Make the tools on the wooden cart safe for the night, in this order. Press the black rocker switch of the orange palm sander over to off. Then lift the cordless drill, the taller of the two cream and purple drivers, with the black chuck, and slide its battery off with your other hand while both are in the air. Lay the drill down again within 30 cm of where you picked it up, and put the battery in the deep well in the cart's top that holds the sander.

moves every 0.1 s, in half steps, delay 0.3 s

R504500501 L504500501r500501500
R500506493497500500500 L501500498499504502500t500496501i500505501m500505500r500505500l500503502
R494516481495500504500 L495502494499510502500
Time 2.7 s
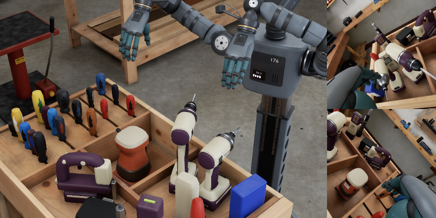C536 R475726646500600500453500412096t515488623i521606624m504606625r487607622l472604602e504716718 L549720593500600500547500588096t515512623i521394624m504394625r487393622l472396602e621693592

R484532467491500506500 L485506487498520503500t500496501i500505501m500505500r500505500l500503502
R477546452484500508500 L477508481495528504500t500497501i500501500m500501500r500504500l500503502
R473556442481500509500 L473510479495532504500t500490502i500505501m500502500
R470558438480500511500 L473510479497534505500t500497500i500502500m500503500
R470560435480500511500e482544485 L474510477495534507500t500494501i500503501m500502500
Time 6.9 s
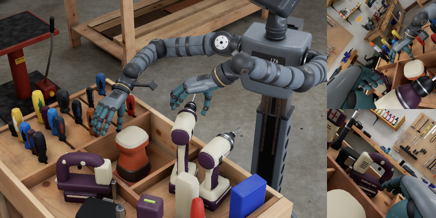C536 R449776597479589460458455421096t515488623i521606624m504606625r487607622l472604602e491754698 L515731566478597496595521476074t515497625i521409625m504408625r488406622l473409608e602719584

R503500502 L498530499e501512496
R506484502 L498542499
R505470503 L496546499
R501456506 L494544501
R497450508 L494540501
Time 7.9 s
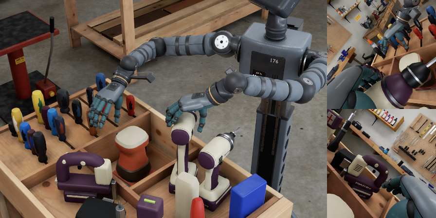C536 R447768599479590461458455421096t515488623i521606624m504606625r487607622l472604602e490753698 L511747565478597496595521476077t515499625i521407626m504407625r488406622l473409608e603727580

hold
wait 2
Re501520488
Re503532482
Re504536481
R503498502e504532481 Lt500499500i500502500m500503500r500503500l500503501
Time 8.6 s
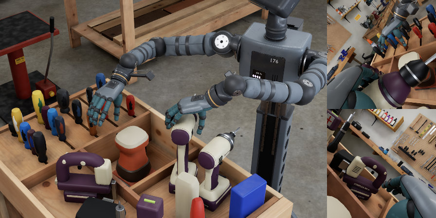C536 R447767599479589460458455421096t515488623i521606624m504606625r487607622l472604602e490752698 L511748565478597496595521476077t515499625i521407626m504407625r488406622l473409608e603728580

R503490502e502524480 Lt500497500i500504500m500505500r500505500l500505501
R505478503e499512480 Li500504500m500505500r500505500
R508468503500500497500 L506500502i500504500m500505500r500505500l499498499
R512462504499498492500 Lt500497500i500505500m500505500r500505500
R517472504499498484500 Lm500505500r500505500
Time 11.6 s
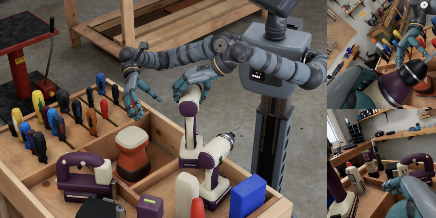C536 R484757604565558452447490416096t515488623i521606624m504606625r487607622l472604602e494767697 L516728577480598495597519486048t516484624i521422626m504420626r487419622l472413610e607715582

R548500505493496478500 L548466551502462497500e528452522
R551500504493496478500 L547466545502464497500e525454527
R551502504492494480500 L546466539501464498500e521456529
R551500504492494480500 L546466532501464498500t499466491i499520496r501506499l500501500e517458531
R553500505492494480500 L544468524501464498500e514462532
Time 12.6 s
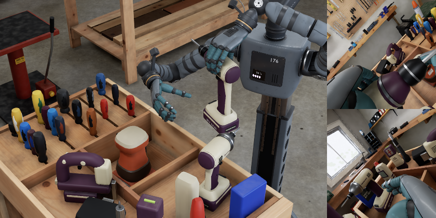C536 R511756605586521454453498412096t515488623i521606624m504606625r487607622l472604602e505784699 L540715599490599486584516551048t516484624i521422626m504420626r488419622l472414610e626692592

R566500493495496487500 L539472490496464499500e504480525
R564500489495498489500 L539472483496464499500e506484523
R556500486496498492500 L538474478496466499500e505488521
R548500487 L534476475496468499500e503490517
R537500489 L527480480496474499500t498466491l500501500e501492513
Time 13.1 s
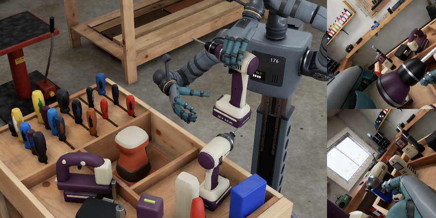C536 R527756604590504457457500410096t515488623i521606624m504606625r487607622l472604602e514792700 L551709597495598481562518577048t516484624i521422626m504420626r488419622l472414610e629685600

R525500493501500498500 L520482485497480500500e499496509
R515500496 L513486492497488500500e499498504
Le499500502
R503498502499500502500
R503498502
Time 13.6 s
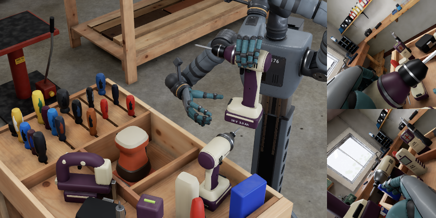C536 R537756601591500458458500409096t515488623i521606624m504606625r487607622l472604602e517794698 L558706591500598478541520589048t515484624i521422626m504420626r488419622l473415610e630682604

hold
hold
hold
L503492502
hold
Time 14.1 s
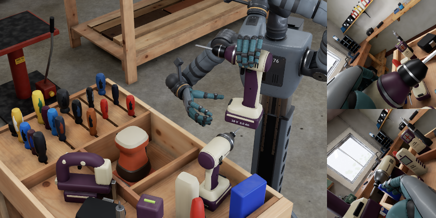C536 R537756601591500458458500409096t515488623i521606624m504606625r487607622l472604602e517794698 L558705591500597477540521589048t515484624i521422626m504420626r488419622l473415610e630682604

L503492502
hold
hold
R517500497502500501500t500504501i500497501m500496500r500496500l500497502
R533500491505498503500t500505501i500498501m500499500
R541500487t500515504i500492503m500496501
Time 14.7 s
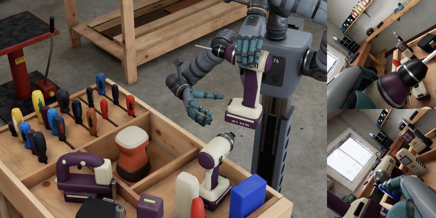C536 R538756601591500458458500409096t515488623i521606624m504606625r487607622l472604602e517794698 L558706591500597477540521589048t515484624i521422626m504420626r488419622l473415610e630682604

R545500485502500504500t500503501i500498501m500499500r500499500
R542500485502500504500t500498500m500498500
R536500486
R532500489
R527500492500500500500
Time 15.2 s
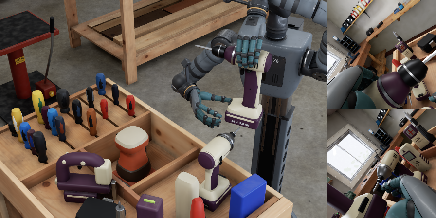C536 R545756598591503459459501409089t515498626i521599626m504603626r488603622l472601604e515794695 L558706591500597477540521589048t515484624i521422626m504420626r488419622l473415610e630682604

R517500497
hold
hold
Rt500502500i500498500m500498500r500497500l500498501
Rt500504500i500496500m500496500r500495500l500496502
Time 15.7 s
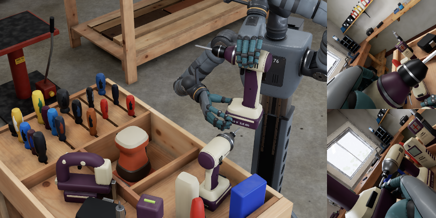C536 R552756595591504459459502409095t515492624i521601626m504602625r488603622l472601604e515795691 L558706591500597477540521589048t515484624i521422626m504420626r488419622l473415610e630682604

Ri500496500m500495500r500495500
Rt500499500i500497500m500495500r500495500
Ri500501500m500495500r500495500l501498501
Rm500495500r500495500
Rm500495500r500495500l500498501
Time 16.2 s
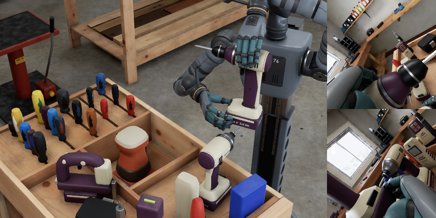C536 R552756595591504459459502409089t515494624i521598626m504598625r488598622l472598606e515795691 L558706591500597477540521589048t515484624i521422626m504420626r488419622l473415610e630682604

Rm500495500r500495500l500496502
Rm500495500r500495500
Rm500495500r500495500l500496502
Rm500495500r500495500l500496501
Rm500499500r500495500l500496501
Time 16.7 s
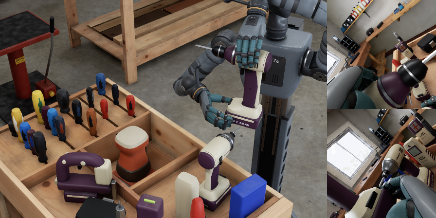C536 R552756595591504459459502409088t515492624i521599626m504591625r488590622l472594607e515795691 L558706591500597477540521589048t515484624i521422626m504420626r488419622l473415610e630682604

Rt500515502i500494501m500498499r500502500l500501500
Rt501529503i499487502m500494499
Rt501538501i499482502m500491499r500502500
Rt501529500m500487498r500492500
R504500501t502528499i500488500m500484498l499500500 Lt500467491m501511496r500505499
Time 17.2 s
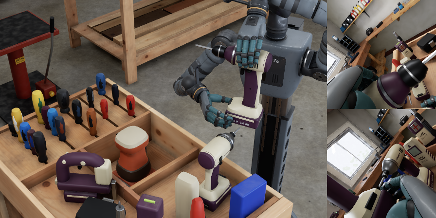C536 R552756595591504459459501409080t515497625i521596626m504588625r487588622l473587610e515795691 L558706591500597478540520589048t515484624i521422626m504420626r488419622l473415610e630682604

R504504501l500499500 L505490503
R503510502 L505486503
R503514502t501527499r501491500l500502499 L505484503
R502518501 L504482501t503466490m500510498
R502522501t498527499l499504499 L506478502
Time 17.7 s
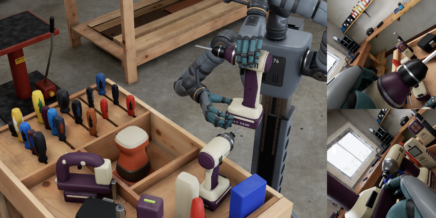C536 R552757595591504459459501409071t516504626i521590627m504589625r487589622l473587610e516795691 L558706591500597477540521589048t515484624i521422626m504420625r487419622l473415610e630682604

R502524501 L506474502
R502528501t494528499 L506470502
R499532502t497530498i498489500m499488498r500496499 L506468502
R500514503 L507480505
R503510502t506530499 L505492503
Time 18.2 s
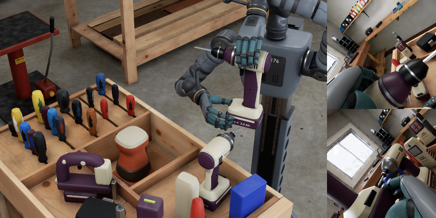C536 R553759595591503459459499409071t520503626i522590627m505589625r488587622l472589609e517796693 L558706591501597478541520589049t518485625i521422626m504420626r487419622l473415610e630682604

R503508502 L504492501
R503506502 L504492501
R503504502 L503492502
hold
hold
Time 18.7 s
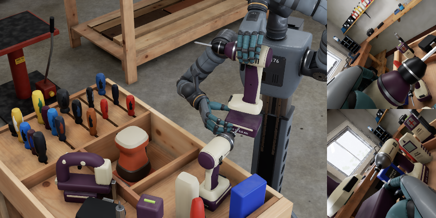C536 R552765595591504459459502409071t517504626i521591626m504590625r486589621l472590609e519796696 L558702590500597477540521589048t518484624i521421626m504420626r487419622l473415610e630682605

Rt504529499i500487501r501493500
hold
hold
R504496501
hold
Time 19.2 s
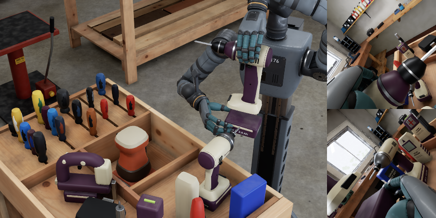C536 R552766595591504459459502409071t518505626i521591627m504590625r486589621l472590609e519796696 L558701591500597477540521589048t518484624i521421626m504420626r487419622l473415610e629681605

R503496502
Lt499467491
hold
hold
R486496510 L494492501499508502500
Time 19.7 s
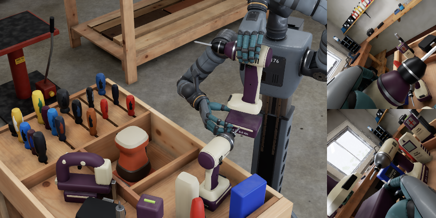C536 R552765595591504459459502409071t518504626i521591627m504590625r486588621l472590609e519796696 L558702591500597477540521589048t518484624i521421626m504420626r487419622l473415610e629681605

R465496522502498501500 L483490500498516503500
R443496536504494505500 L471488499497524505500
R428494550504490508500 L462488498497530508500
R426492560506484512500 L459488496497534508500
R428490567509480519500 L459490496495536507500e496516478
R432490565508478523500 L461494492495536507500e496518475
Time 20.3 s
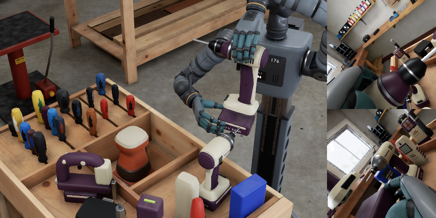C536 R545765599592507461461502408071t518504626i521591627m504590625r486588621l472590609e516793700 L553701590496597476550523584048t517484624i521421626m504420626r487419622l473415610e629683604

R436490560507476525500 L464498492497536505500e493524471
R441488549506474526500r502495500 L465500490497536505500e492526470
R446490543503476527500 L465502490497536505500e490528469
R453490535503476527500 L468506490497536505500e487530469
R458490529500476527500 L470508491498536503500e486534471
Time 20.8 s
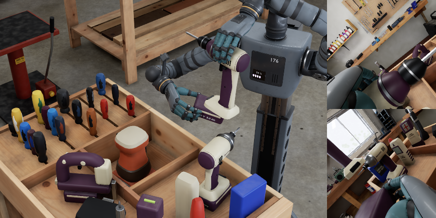C536 R524764616594527479477504403071t518505626i521591627m504590625r486588621l472590609e507782706 L540701588482596477573529562048t517484624i521421626m504420626r487419622l473415610e628687597

R463490521498478528500 L472512490496536502500e484536471
R467490516498478528500 L474516489496536502500e482538470
R471490509498478528500 L475520487496536502500e481540472
R477492506495480528500 L476522486497536500500e476542476
R479492502493480527500 L479526485497536500500e472544478
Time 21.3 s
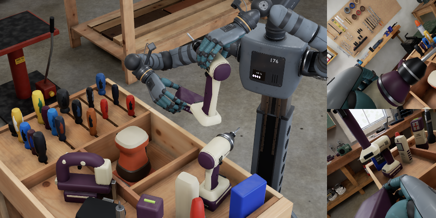C536 R510763626586551499498502400071t519505626i521591627m504590625r486588621l472590609e497770702 L530704584473594482589532532048t517484624i521421626m504420626r487419622l473415610e625696588

R482490497493480527500 L482530485496536499500e468544483
R486490492492480529500 L484536484495536497500e465544487
R490492490490480528500 L485538482495538497500e464542492
R492492487489480526500e489482463 L488542482495538497500e459542496
R494492484489480526500e490476469 L491548481496536495500e457540502
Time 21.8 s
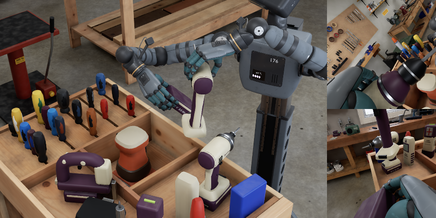C536 R502762627568572512518499402071t519505626i521591627m504590625r486588621l472590609e491761694 L522713580468594489595532499048t517484624i521421626m504420626r487419622l473415610e619707581

R497490480488480528500e491478467 L494552481495536494500e454536509
R499490480488480528500e490480469 L494556477495534494500e450530516
R501492478487480525500e492482470 L492566470495528494500e445528523
R502492477488482524500e496484471 L488574465495522497500e441522532
R503492475487482525500t500528498r501494500e494484471 L491576471497512498500e461524521
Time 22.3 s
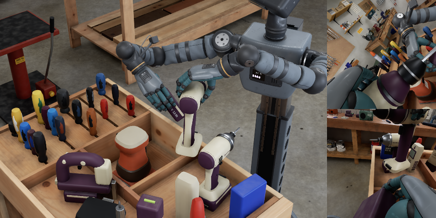C536 R497761622544589516538498407071t519505626i521591627m504590625r486588621l472590609e489756686 L517727574470595497590527466048t517484624i521421626m504420626r487419622l473415610e609718580

R505492472484480526500e497492466 L497572483e486532502
R508492471486480524500e501496464 L505560496e501536491
R508494474487482522500 L509548501e509532491
R508494479489486519500 L509532504e503520495
R506496485492490511500 L507520507e497512500
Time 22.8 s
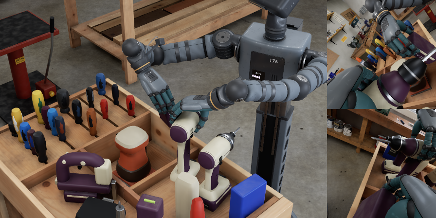C536 R496761614518598510555498417071t520505626i521591627m504590625r486588621l472590609e488752679 L513749565473596499584523451048t517484624i521421626m504420626r487419622l473415610e600727582

L505506506e494506505
R503496500499498502500 Le493498507
R503494502499500502500
hold
R506498502 L507500505t500473494i500516497m500509498r500504500
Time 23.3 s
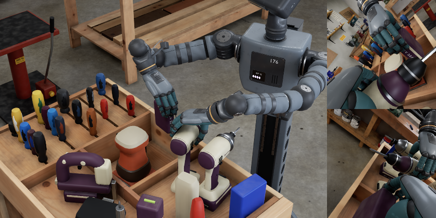C536 R496760609503600503565500424071t520505626i521591627m504590625r486588621l472590609e488751674 L513759565473596499584523451048t517484624i521421626m504420626r487419622l473415610e602733579

R504514501t499528498m499487498r502495500 Lt500490498i500506499m500503499r500501500
R503534500497502500500 Lt500501500i500499500m500499500r500499500
R506548499496502502500 Lt500501500i500499500m500499500r500499500l500498500
R507554500496502502500 Lt500501500i500498500m500498500r500498500l501500500
R511552505 Lt500501500i500498500m500497500r500497500l501499500
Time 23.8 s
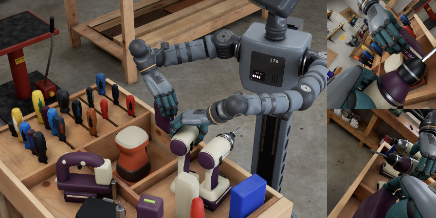C536 R496762608503600503565500424071t520505626i521591627m504590625r486588622l472590609e488752675 L513759565473596499584523451049t517484624i521421626m504420626r487419622l473415610e602732579

R512548511 Lt500504500i500495500m500495500r500495500l500498500
R514548512499500502500t498528499 Lt498510500i500490500m500491500r500490500l500492498
R512552511 Lt498516499i500486499m500487499r500486500l499488495
R509558509 Lt498515500i500486500m500486500r500485500l499487494
R505564503 Lt499508500i500492500m500492500r501491500l499490495
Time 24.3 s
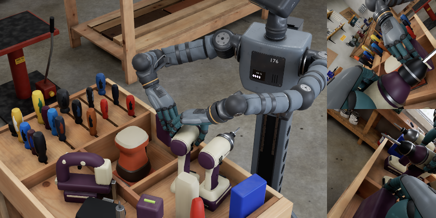C536 R497777609502600500564499423071t519505626i521591627m504590625r487588622l472590609e489757683 L513759565473596499584523451057t518489624i521418626m504417626r487416622l473413610e602732579

R503568502 Lm500497500r501498500l499494497
R503566502 Lr500502500l499497499
R503554502 Ll499500500
R503542500 Ll500501501
R503530500
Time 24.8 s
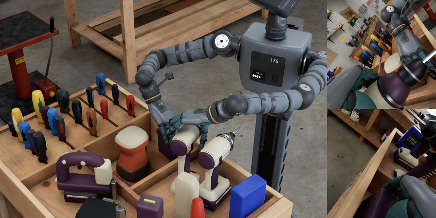C536 R498794610501600500564499423071t518504626i521591627m504590625r487588622l472590609e491761690 L513759565473596499584523451089t515505624i521401626m504402626r488399622l473400605e602732580

R503518502
R503510502
hold
R502510501
hold
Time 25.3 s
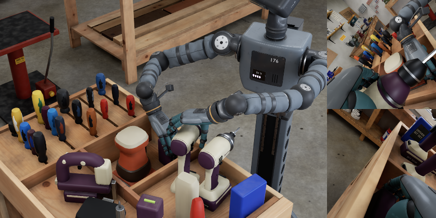C536 R498805610501600500564499423071t518504626i521591627m504589625r487588622l472590609e492765691 L513759565473596499584523451088t515505624i521402626m504402626r487401622l473402606e602732580

hold
Rt499523499i500490500m500490499r501495500 L509480501
Rt500509501i500496501m500496500r500498500 L514460500
Rt500499500i500501500m500501500r500501500 L520440502
Ri500501500r500502500l500501500 L528430505
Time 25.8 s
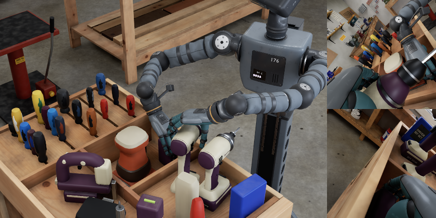C536 R498805610501600499564499423071t519504626i521591627m504589625r487588622l472590609e492765691 L513759565473596499584523451088t515505624i521402626m504402626r487401622l473403606e602732580

Rt499499500i500502500m500502500r500503500l500502499 L543424515
Rt499499501i500502501m500502500r500503500l500503499 L559428527e557466481
Rt499495500i500504500m500506500r500506500l500507497 L572442536e578474476
Rt497491498i500507499m500513500r501513500l499512495 L575458543
Rt496492497i500507497m500512500r501510500l500509496 L560474537
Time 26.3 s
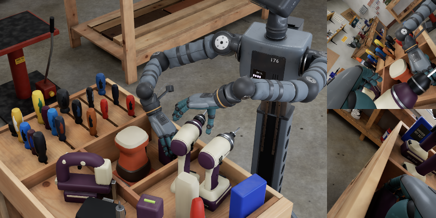C536 R498806610501600499564499423076t519501626i521593627m504591625r486590622l472590609e492765691 L519743566473596499584523451088t515505624i521402626m504402626r487401622l473403606e606725579

Rt496493497i500508497r501508500l500507497 L540484526
Ri500509497r500504500l500505497 L521492515
Rt500499500i500508497r500503500
Rt501502501i500505498
R504496501i500499500
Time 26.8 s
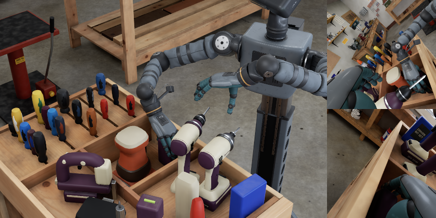C536 R499806610501600500564499423096t515488623i521602625m504604625r487603622l472600605e492765691 L535733575473596499584523451088t515505624i521402626m504402626r487401622l473403606e624721574

R504482501i500497501
R503466502 L503500502
R503454502i500501500
R503444502
R502424501
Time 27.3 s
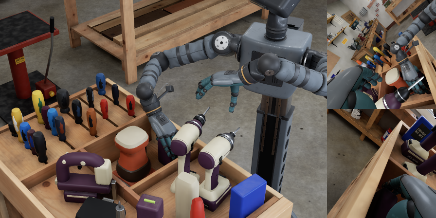C536 R498805610501600500564499423096t515489623i521604625m504605625r487606622l473601604e492765691 L536732576473596499584523451088t515505624i521402626m504402626r487401622l473403606e625721574

R502408501
R506400502
R511396505
R523400519e491468481
R539412532
